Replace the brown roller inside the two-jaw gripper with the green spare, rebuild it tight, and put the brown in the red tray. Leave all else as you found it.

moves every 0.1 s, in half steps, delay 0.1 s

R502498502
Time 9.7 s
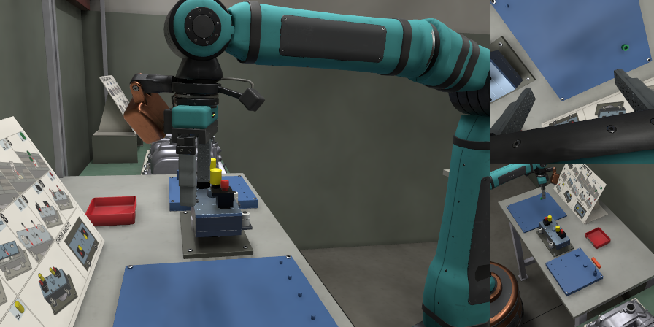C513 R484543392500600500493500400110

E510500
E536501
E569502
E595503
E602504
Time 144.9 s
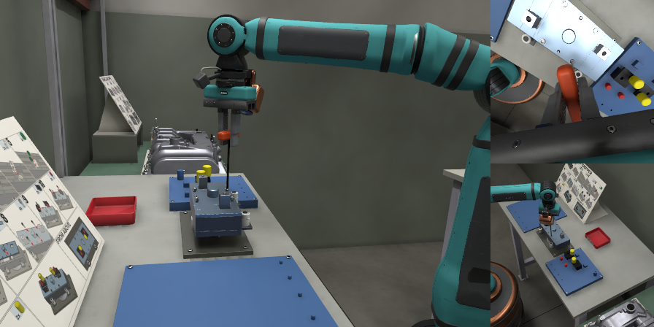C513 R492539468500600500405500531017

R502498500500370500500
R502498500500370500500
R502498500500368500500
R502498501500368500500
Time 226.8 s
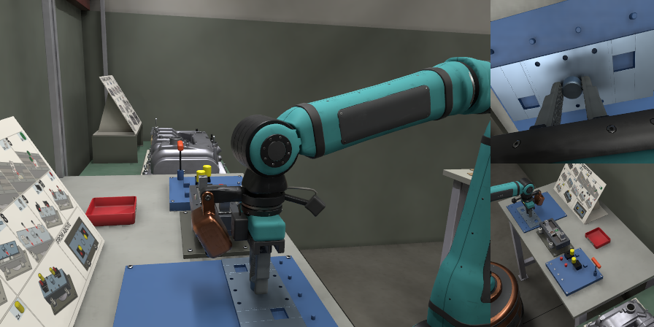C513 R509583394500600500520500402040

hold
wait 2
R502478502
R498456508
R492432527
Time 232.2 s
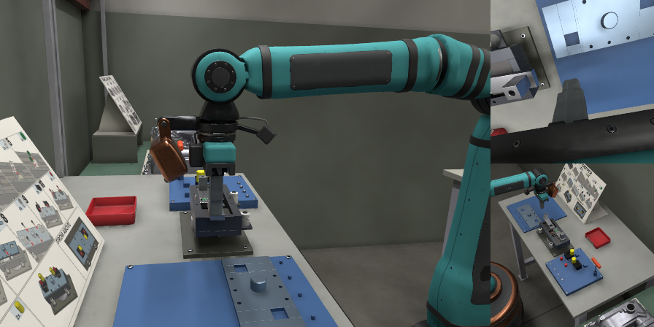C513 R490558410500600500520500402000

R500484518
R500468539500502500500
R498456569500506500500
R498454589500508500500
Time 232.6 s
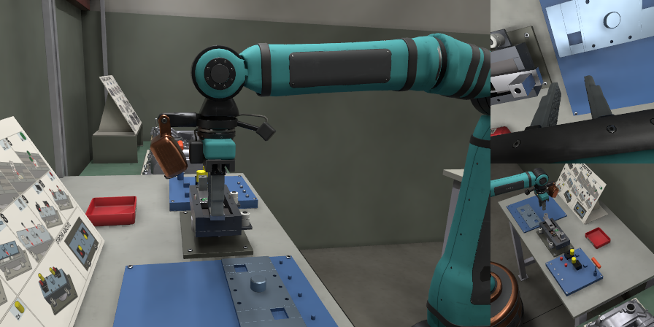C513 R490554416500600500519500402034

R497464589
R499476573500506500500
R500488545
R501494520
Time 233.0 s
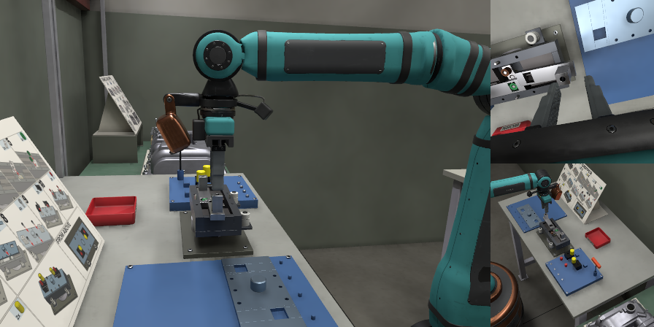C513 R489550429500600499515499401034

hold
hold
hold
R502516498502498500500
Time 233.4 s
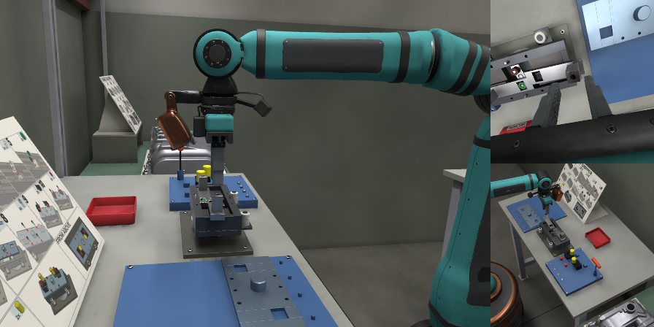C513 R489549430500600500515500401034

R500534498
R500552498500498500500
R502556500
R502548500
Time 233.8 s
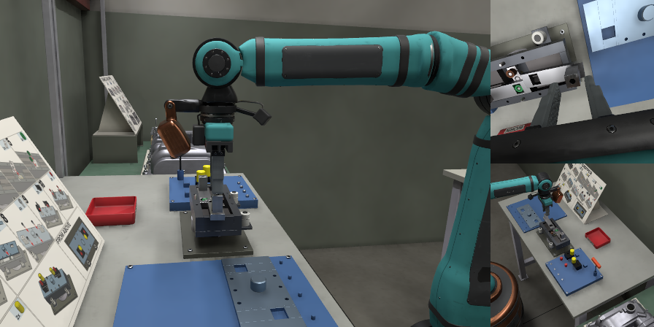C513 R489557429500600500516500401034

R504534501
R502518498
hold
hold
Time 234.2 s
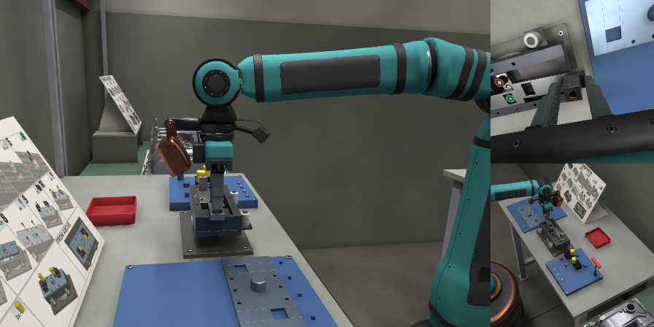C513 R489562429500600500516500401034

hold
R502498500500500500466
hold
hold
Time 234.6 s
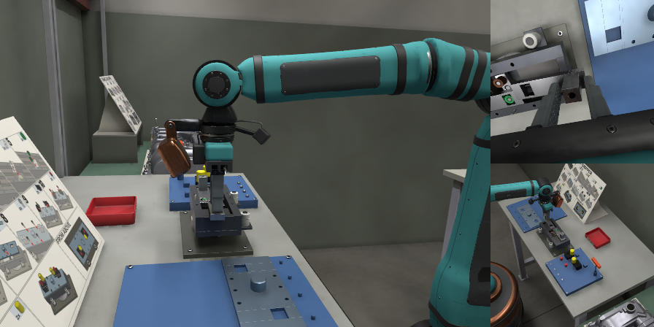C513 R489562429500600500516500401020

hold
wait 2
R502484500
R502470498
R502460488
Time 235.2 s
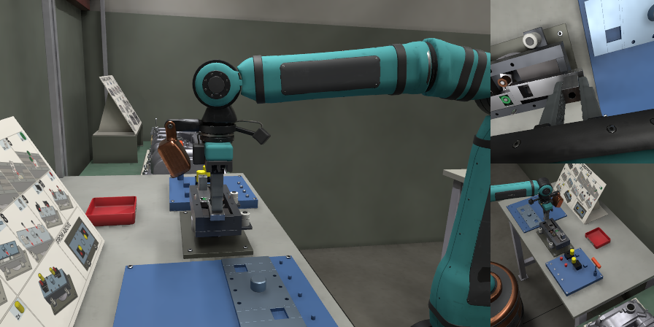C513 R489561429500600500516500401019

R503462472
R500476437
R499492407
R499514384
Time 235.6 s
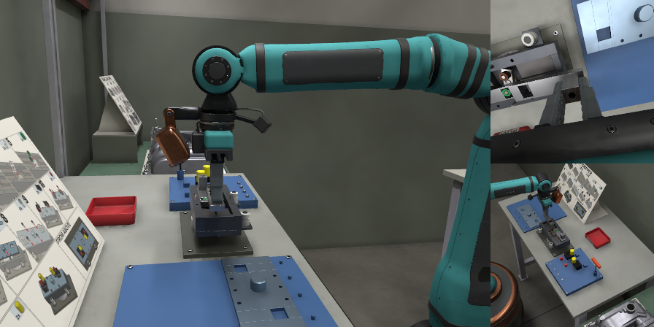C513 R489556423500600500516500401019

R502536379
R502560387
R502574401
R502576427500500502500
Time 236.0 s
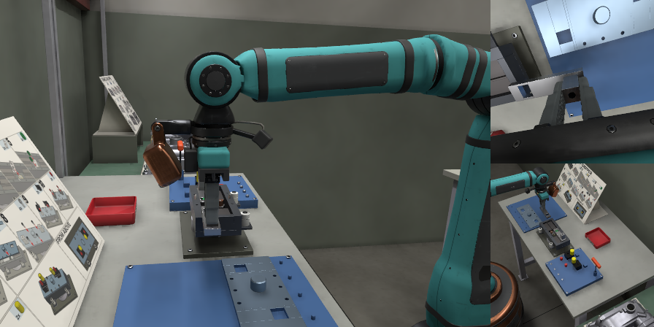C513 R488563402500600501516501401019

R502564450
R502538474
hold
hold
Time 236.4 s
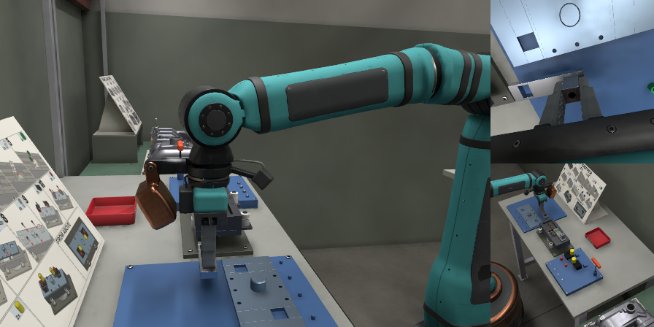C513 R488574394500600501516501401019

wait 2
R502498500
R502506500
R502522500
R502532500
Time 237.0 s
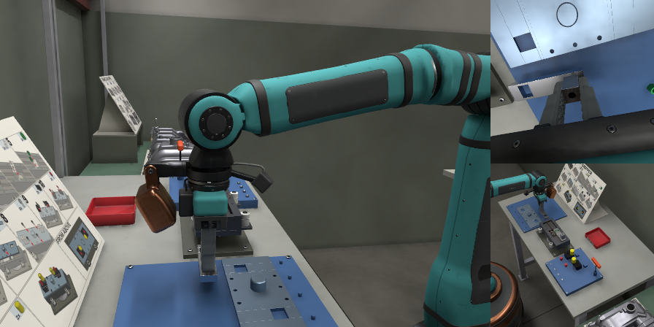C513 R488575393500600501516501401019

R502532500
R502520500
hold
hold
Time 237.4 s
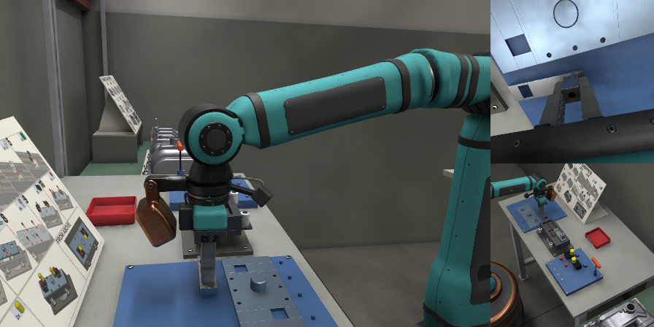C513 R488580393500600501516501401019

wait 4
R502496502
hold
hold
hold
R502498500500500500514
hold
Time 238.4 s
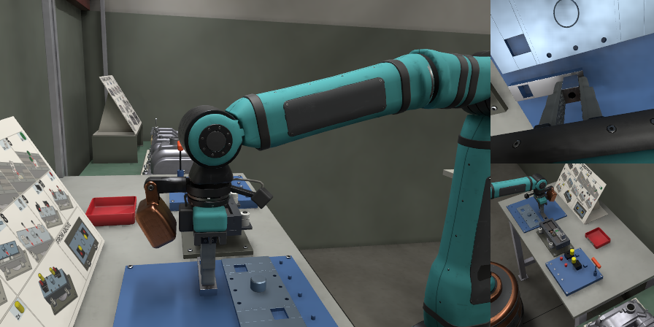C513 R488580394500600501516501401019

hold
hold
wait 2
R502474502
R501450504
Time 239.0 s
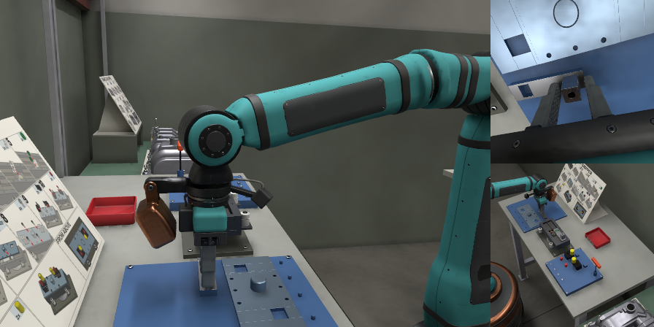C513 R488578394500600501516501401033

R502430514
R503432531
R501440565
R502450598500498500492
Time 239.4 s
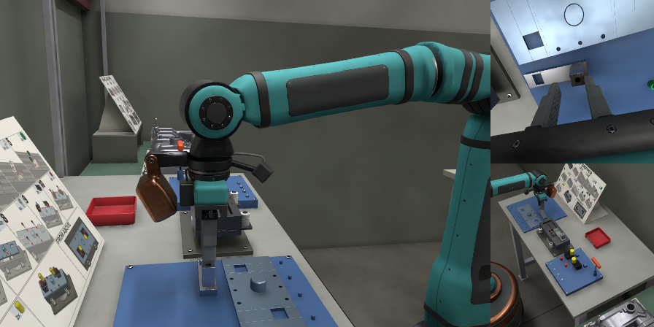C513 R488568398500600500516500401033

R502462620
R503472628500498500500
R503478633500498500500
R503480635
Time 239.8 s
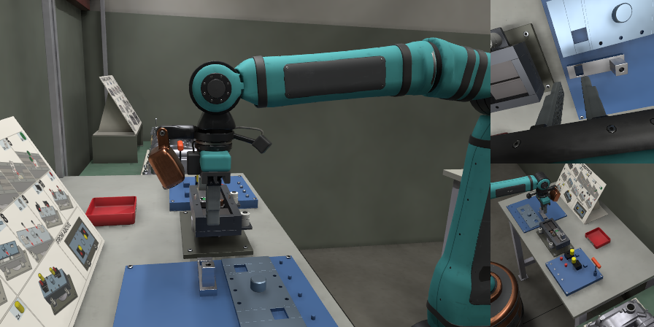C513 R488562423500600499518499402025

R503480635502498500500
R502480633502498498500
R502484631
R501490624502498500500
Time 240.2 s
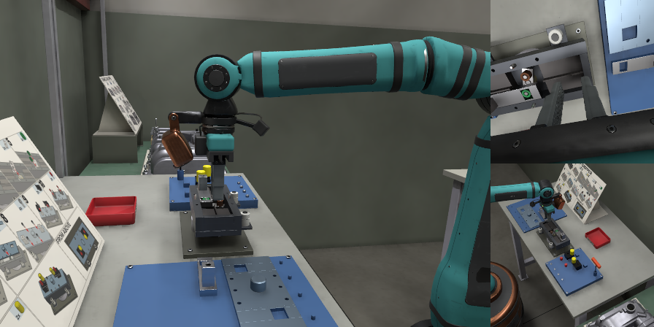C513 R488559443500600499519499402025

R501500600502498500500
R503508570502498500500
R503508537
hold
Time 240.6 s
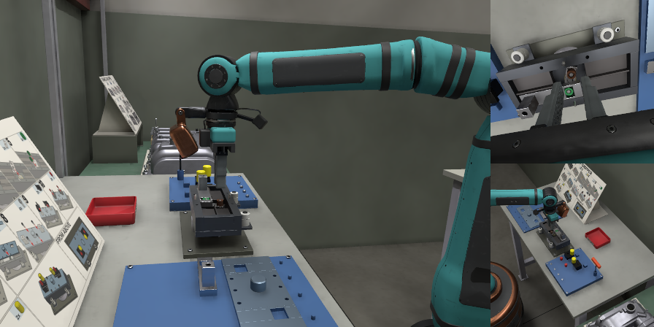C513 R489560458500600499520499402025

hold
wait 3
R502500498
hold
hold
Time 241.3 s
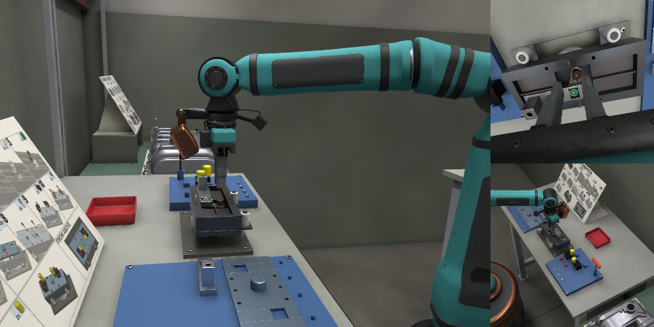C513 R489560458500600500520500402025

hold
R501512494
R502526490
R502540488
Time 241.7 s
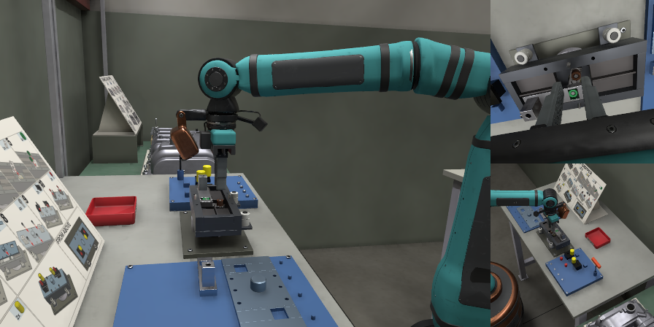C513 R489563457500600500520500402025

R502544492
R501538496
R502528498
hold
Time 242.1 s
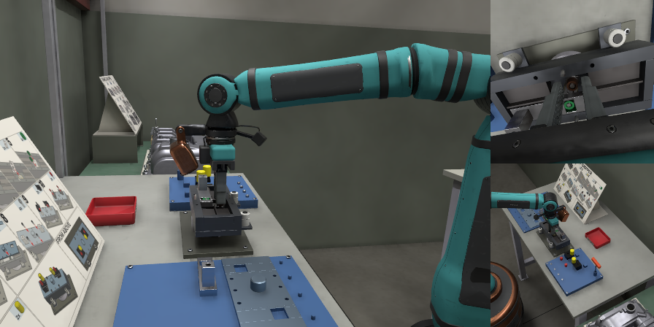C513 R488569456500600500520500402025

R502504498
hold
R502498500500500500474
R502498500
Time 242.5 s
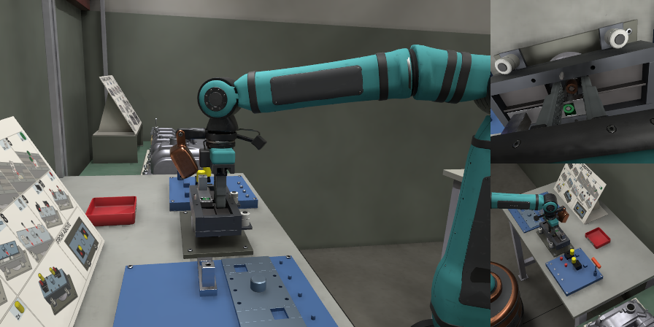C513 R489570456500600500520500402014

hold
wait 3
R502498502
R501498504
R501498506
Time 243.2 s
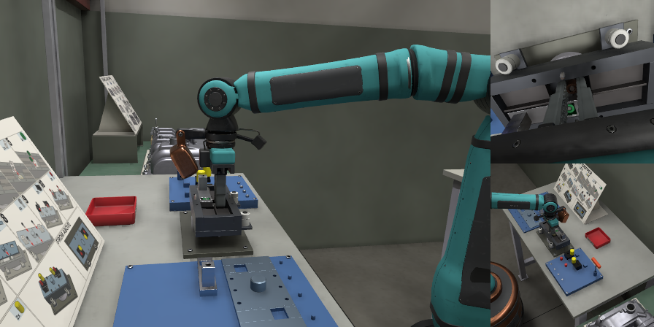C513 R488570457500600500520500402013

R503498507
R503498507
hold
R502498502
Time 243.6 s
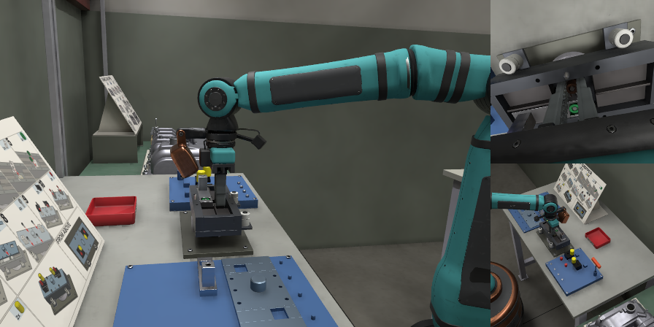C513 R489570458500600500520500402013

hold
hold
R502498502
hold
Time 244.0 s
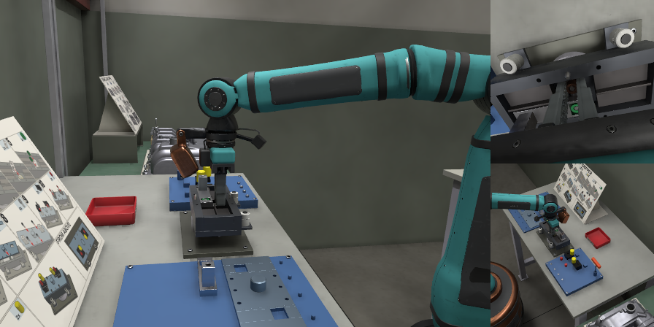C513 R488570458500600500520500402013

R501496504
R502492502
R502476500
R498460500
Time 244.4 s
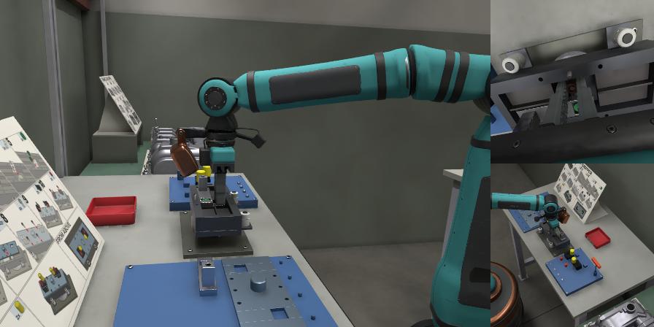C513 R488568458500600500520500402013

R483442503
R461434511
R429442518
R401458527
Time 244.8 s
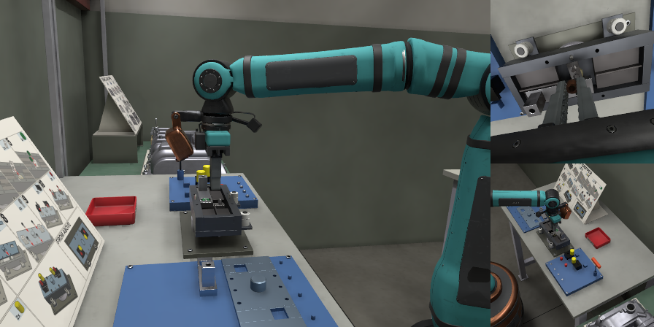C513 R483559460500600500520500402013

R382482531
R373500534
R373514534
R373524532
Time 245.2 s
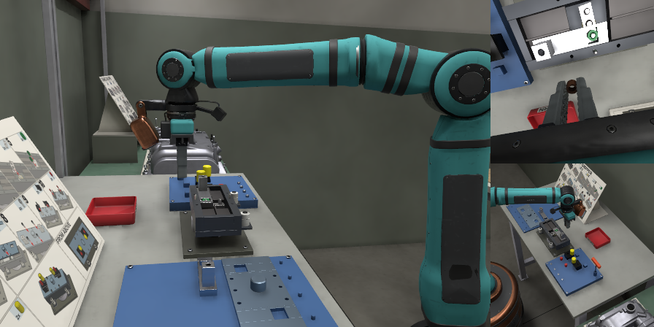C513 R461557466501600500520500402013

R375530532
R375532532
R375532532
R378530531
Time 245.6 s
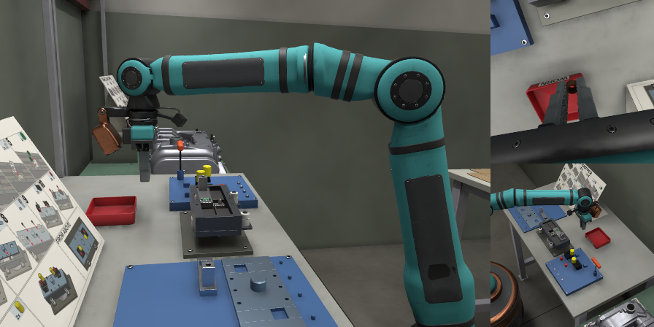C513 R438563471501600500520500402013

R397526524
R423520519
R457510510
hold
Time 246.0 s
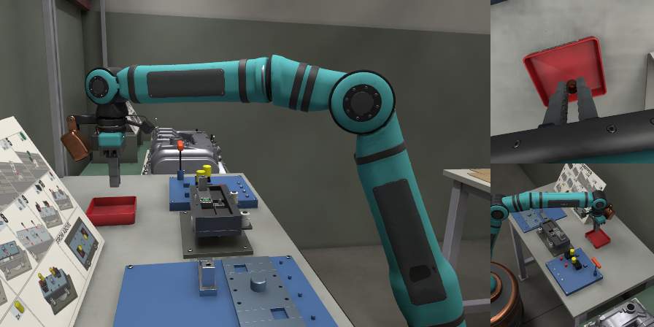C513 R422567475501600500520500402013

hold
R502496498
hold
R500500498
R502514498
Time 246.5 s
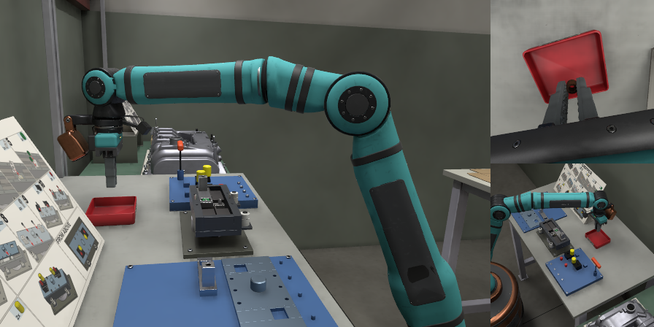C513 R422567476500600500520500402013

R502534498
R502560500
R500574500
R502572498
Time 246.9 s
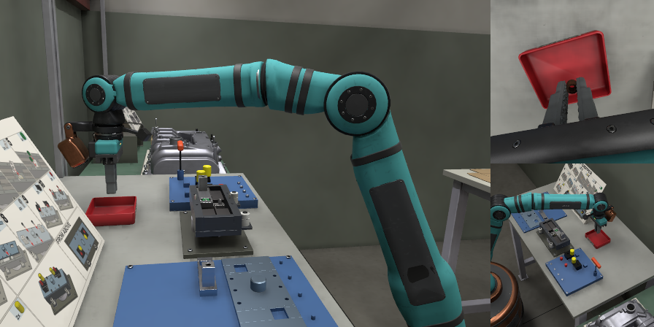C513 R422577476500600500520500402013

R502556498
R502538498
R502524498
R502512498
